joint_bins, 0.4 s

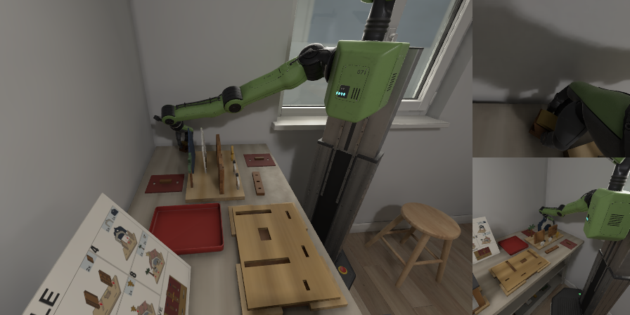R joints 42 45 28 -100 125, 364 -650 37, 2 -5 -100, -96 -29 0, 27, tips 15 25 124, 24 67 125, 6 67 125, -10 41 60. Torso joints 769. Base. Camera 896 224 536, -63 -59 -50, -70 72 4

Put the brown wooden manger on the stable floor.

128 128 127 129 128 33 128 128 128 128 128 128 128 128 128 128 128 128 154 128 128 128
